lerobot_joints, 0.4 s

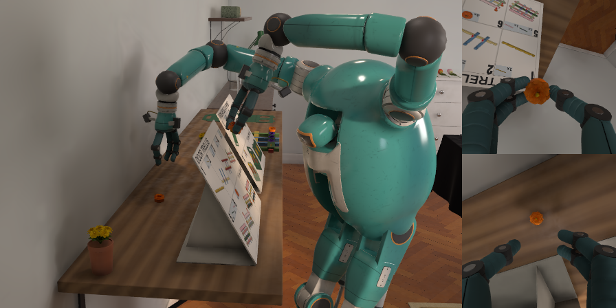R joints 105 63 -95 89 -78 73 3, 542 -239 142, 7 -1 -100, -74 -67 -5, 49, tips 0 -34 145, 12 33 147, -12 32 147. L joints 128 77 -93 110 -82 75 133, 507 210 333, 43 -3 -90, 27 96 10, 22, tips 0 20 145, 12 -20 146, -12 -19 146. Torso joints 471. Base. Camera 984 1238 582, -40 -88 -27, -91 41 1
{"right_j1.pos": 105.4, "right_j2.pos": 63.4, "right_j3.pos": -95.3, "right_j4.pos": 89.0, "right_j5.pos": -78.2, "right_j6.pos": 73.2, "right_j7.pos": 3.4, "right_grip.pos": 39, "right_thumb_x.pos": 0.0, "right_thumb_y.pos": -33.6, "right_thumb_z.pos": 145.5, "right_index_x.pos": 11.5, "right_index_y.pos": 33.1, "right_index_z.pos": 147.2, "right_middle_x.pos": -11.5, "right_middle_y.pos": 32.3, "right_middle_z.pos": 146.6, "left_j1.pos": 127.9, "left_j2.pos": 76.9, "left_j3.pos": -93.1, "left_j4.pos": 109.9, "left_j5.pos": -81.6, "left_j6.pos": 75.1, "left_j7.pos": 132.7, "left_grip.pos": 18, "left_thumb_x.pos": 0.0, "left_thumb_y.pos": 19.8, "left_thumb_z.pos": 144.9, "left_index_x.pos": 11.5, "left_index_y.pos": -19.8, "left_index_z.pos": 146.2, "left_middle_x.pos": -11.5, "left_middle_y.pos": -19.3, "left_middle_z.pos": 146.3, "t1.pos": 470.8, "forward.pos": 0.0, "left.pos": 0.0, "turn_left.pos": 0.0}

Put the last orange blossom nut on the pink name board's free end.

{"right_j1.pos": 98.5, "right_j2.pos": 56.6, "right_j3.pos": -95.7, "right_j4.pos": 78.8, "right_j5.pos": -78.0, "right_j6.pos": 71.4, "right_j7.pos": -5.3, "right_grip.pos": 39, "right_thumb_x.pos": 0.0, "right_thumb_y.pos": -34.3, "right_thumb_z.pos": 145.2, "right_index_x.pos": 11.5, "right_index_y.pos": 33.1, "right_index_z.pos": 147.1, "right_middle_x.pos": -11.5, "right_middle_y.pos": 32.7, "right_middle_z.pos": 147.3, "left_j1.pos": 128.0, "left_j2.pos": 77.0, "left_j3.pos": -93.0, "left_j4.pos": 109.9, "left_j5.pos": -81.5, "left_j6.pos": 75.1, "left_j7.pos": 132.8, "left_grip.pos": 6, "left_thumb_x.pos": 0.0, "left_thumb_y.pos": 11.7, "left_thumb_z.pos": 141.9, "left_index_x.pos": 11.5, "left_index_y.pos": -12.6, "left_index_z.pos": 144.2, "left_middle_x.pos": -11.5, "left_middle_y.pos": -13.8, "left_middle_z.pos": 144.8, "t1.pos": 470.7, "forward.pos": -0.1, "left.pos": -0.1, "turn_left.pos": 0.0}
